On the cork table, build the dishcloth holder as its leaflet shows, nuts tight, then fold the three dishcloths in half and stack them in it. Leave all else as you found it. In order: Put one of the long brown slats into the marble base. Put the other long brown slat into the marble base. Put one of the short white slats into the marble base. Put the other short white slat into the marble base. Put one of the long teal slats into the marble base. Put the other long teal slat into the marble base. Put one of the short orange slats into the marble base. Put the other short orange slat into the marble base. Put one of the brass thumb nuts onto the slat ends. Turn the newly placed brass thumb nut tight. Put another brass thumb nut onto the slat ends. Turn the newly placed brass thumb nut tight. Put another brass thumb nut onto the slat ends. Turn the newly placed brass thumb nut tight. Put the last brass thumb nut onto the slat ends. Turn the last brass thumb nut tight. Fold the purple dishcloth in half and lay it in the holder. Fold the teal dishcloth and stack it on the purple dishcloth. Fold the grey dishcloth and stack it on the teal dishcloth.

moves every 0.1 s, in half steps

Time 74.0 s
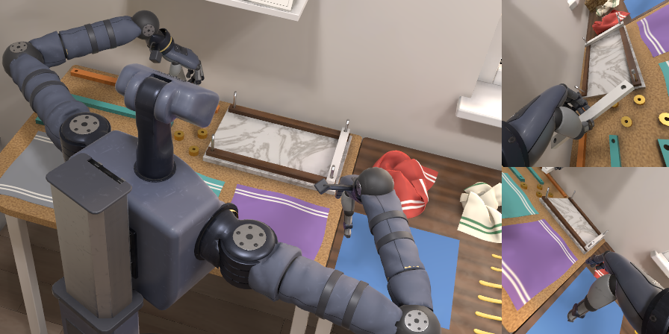C543 R577801535500600500497500600096t515488623i521606624m504606625r487607622l472604602e591766433 L482807647500600500401500486016t516468624i520437625m504438625r488439621l472441610e386767614

L546502481500534500500
L546500481500534500500t498472488r500503499
Re500502500 L546500481501532498500e544494522
L546500481500532497500
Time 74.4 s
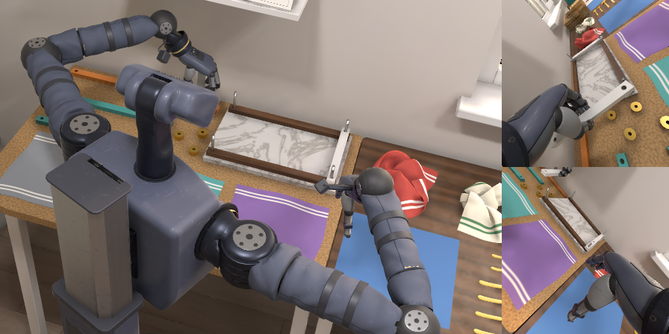C543 R577801535500600500497500600096t515488623i521606624m504606625r487607622l472604602e591766433 L492807643500600501401500512016t515468624i520437625m504438625r487439621l472441610e396767619

L546500481500534500500
L546504481500532500500
L545512482500522500500
L540520486500512500500
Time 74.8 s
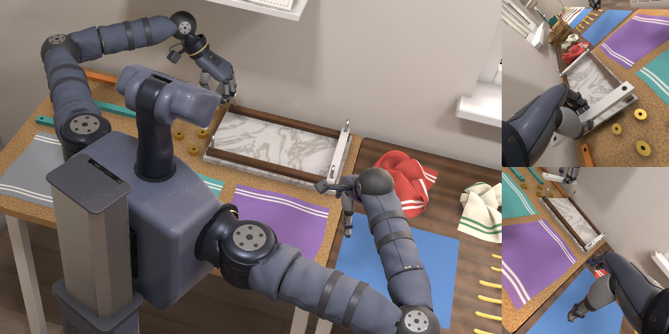C543 R577801535500600500497500600096t515488623i521606624m504606625r487607622l472604602e591766433 L502808639500600501406500534016t515469624i520437625m504438625r487439621l472441610e406767624

L533522488
L525518491
L511510496
L503502500
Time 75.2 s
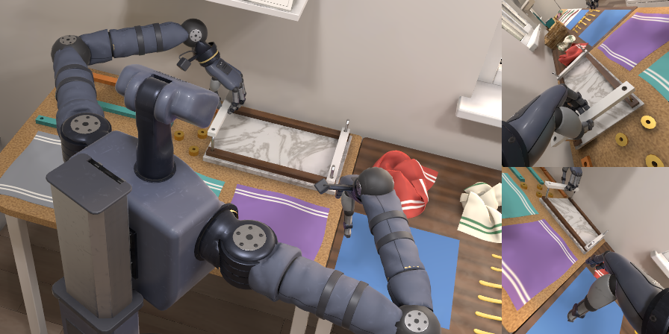C543 R577801535500600500497500600096t515488623i521606624m504606625r487607622l472604602e591766433 L508812637500600501407500536016t515469624i520437625m504438625r487439621l472441610e411768625

hold
hold
L500500500
L500502500
L498504499500498500500
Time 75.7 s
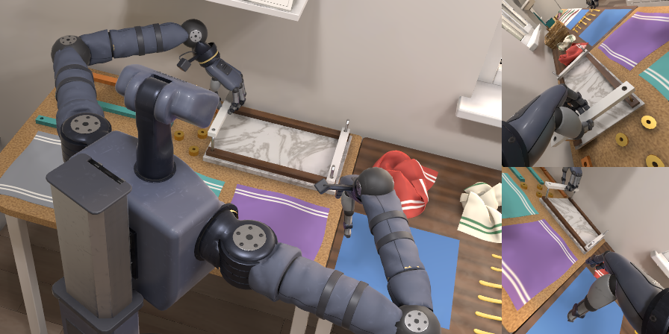C543 R577801535500600500497500600096t515488623i521606624m504606625r487607622l472604602e591766433 L508813638500600501406500535016t515469624i520437625m504438625r487439621l472441610e411769625

hold
L500502500
hold
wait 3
L501502498
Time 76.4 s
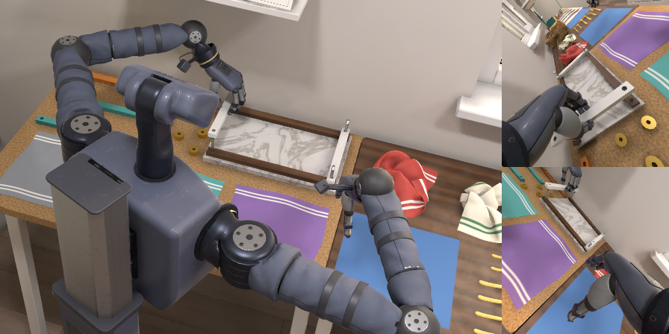C543 R577801535500600500497500600096t515488623i521606624m504606625r487607622l472604602e591766433 L508813638500600501406500535016t515469624i520437625m504438625r487439621l472441610e411769625

L501504498t501472489
L500506500
L500506500
L500506500e502496501
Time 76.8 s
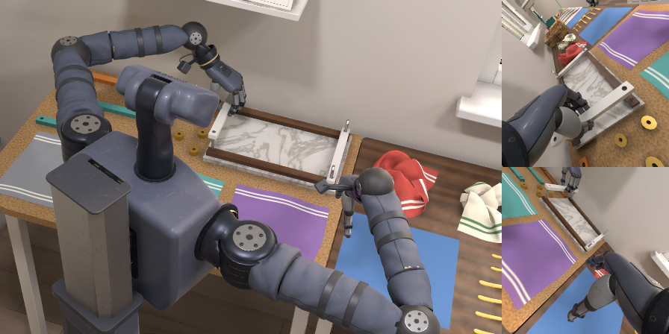C543 R577801535500600500497500600096t515488623i521606624m504606625r487607622l472604602e591766433 L508814637500600501406500535016t515469624i520437625m504438625r487439621l472441610e411769625

L500506500e499496502
L500506500e502500501
L500506500
L500506500
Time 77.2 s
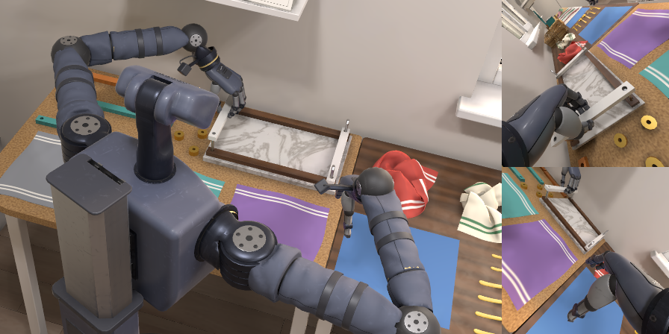C543 R577801535500600500497500600096t515488623i521606624m504606625r487607622l472604602e591767433 L508816637500600501406500535016t515469624i520437625m504438625r487439621l472441610e411769625

L500506500
L500506500
L500506500
hold
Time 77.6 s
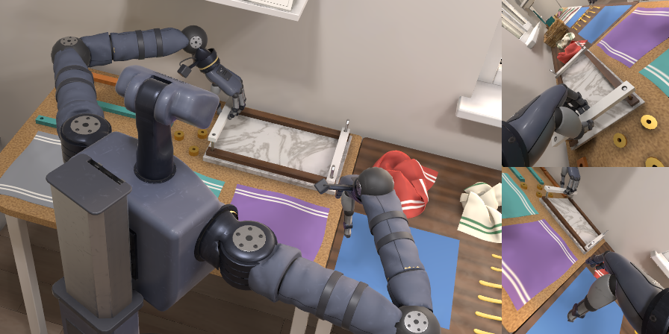C543 R577801535500600500497500600096t515488623i521606624m504606625r487607622l472604602e591767433 L508817637500600501406500535016t515469624i520437625m504438625r487439622l472441610e411770625

hold
hold
L500502500
L500506500
L498510499
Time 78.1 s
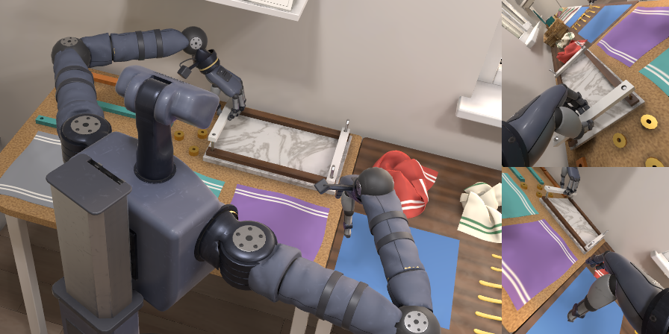C543 R577801535500600500497500600096t515488623i521606624m504606625r487607622l472604602e591767433 L508818637500600501406500535016t515469624i520438625m504438625r487438622l472441610e411770625

L498510499
L500510500
L500510500
L500510500
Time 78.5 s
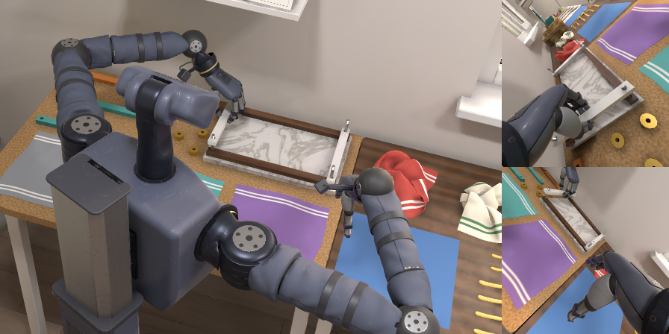C543 R577801535500600500497500600096t515488623i521606624m504606625r487607622l472604602e591767433 L508821637500600501406500535016t515469624i520438625m504438625r487439621l472441610e411771625

L500508500
L500508500
L500510500
L500510500
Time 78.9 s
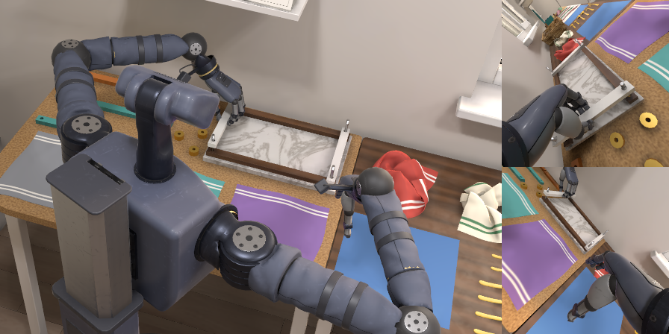C543 R577801535500600500497500600096t515488623i521606624m504606625r487607622l472604602e591767433 L508823637500600501406500535016t515469624i520438625m504438625r487439621l472441610e411772625

L500510500
L500510500
L500510500
L500508500
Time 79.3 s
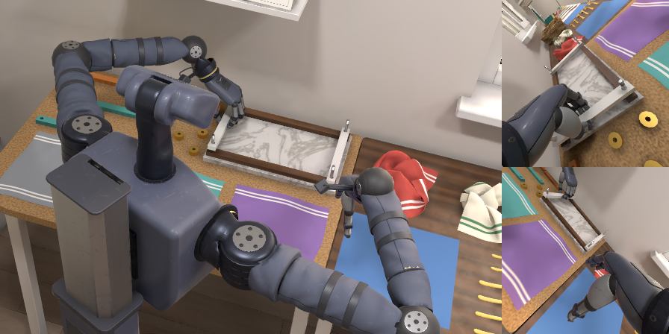C543 R577801535500600500497500600096t515488623i521606624m504606625r487607622l472604602e591767433 L508825638500600501406500535016t515469624i520438625m504438625r487439621l472441610e411772625

L500508500
L500508500
L498508499
L498506499
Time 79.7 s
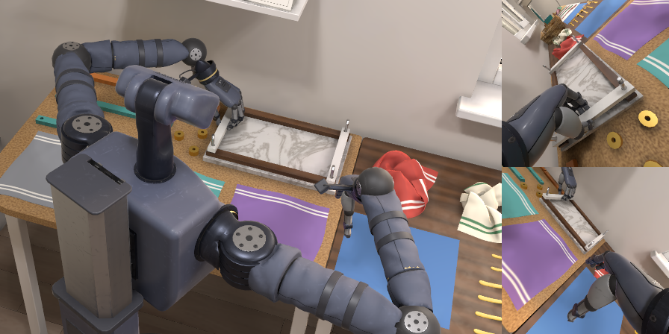C543 R577801535500600500497500600096t515488623i521606624m504606625r487607622l472604602e591767433 L508827637500600501406500535016t515469624i520438625m504438625r487439621l472441610e411773625

L500504500
L500502500
L500502500
L500502500
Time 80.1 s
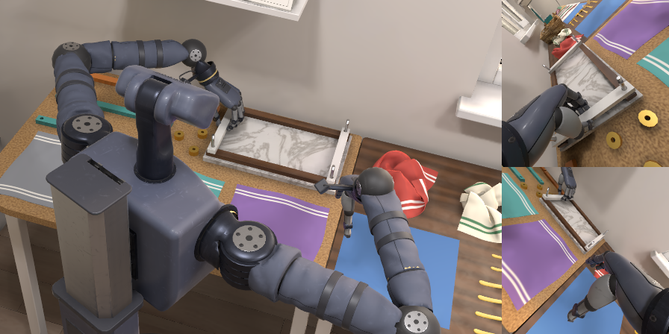C543 R577801535500600500497500600096t515488623i521606624m504606625r487607622l472604602e591767433 L508827637500600501406500535016t515469624i520438625m504438625r487439621l472441610e411774625

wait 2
Lt500485495i500509497m500504498r500502499
Lt500499500i500501500m500501500r500501500
Lt500501500i500498500m500498500r500498500l500498500
Lt500502500i500497500m500497500r500497500l500497500
Lt500503500i500496500m500496500r500495500l500495500
Lt500505500i500495500m500496500r500494500l500492500
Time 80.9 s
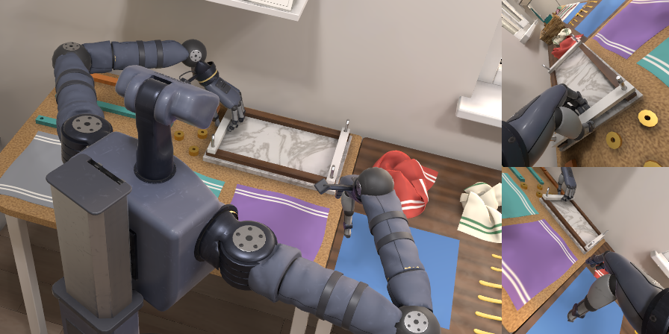C543 R577801535500600500497500600096t515488623i521606624m504606625r487607622l472604602e591767433 L508828637500600501406500535022t515472624i520434625m504435625r487436621l472438610e411774625

Lt500504500i500497500l501492500
Lt500502500i500499500m500498500l500493500
hold
hold
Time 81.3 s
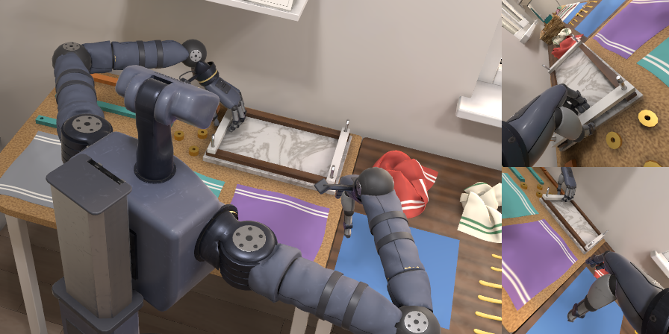C543 R577801535500600500497500600096t515488623i521606624m504606625r487607622l472604602e591767433 L508828637500600501406500535029t515476624i520432625m504432625r487431621l472429610e411774625

L500486500t500499500i501500500
L500468500
L497450500e497478500
L492442501500498500500e493474499
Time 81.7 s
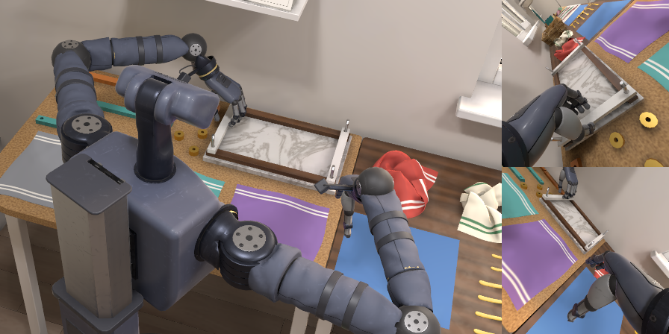C543 R577801535500600500497500600096t515488623i521606624m504606625r487607622l472604602e591767433 L508821638500600501406500535028t515475624i521432625m504432625r487431621l472429610e411771625

L478448505500486500500e475478493
L461462510499476502500e456482485
L450472514499470502500
L446478516500466500500
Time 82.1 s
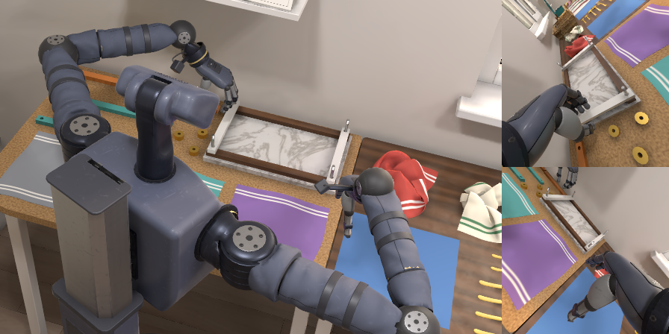C543 R577801535500600500497500600096t515488623i521606624m504606625r487607622l472604602e591767433 L500812640500600500402499520028t515475624i521432625m504432625r487431621l472429610e402767622

L446480516498466499500
L448482515498468499500
L449488513500468500500
L452494513499466502500
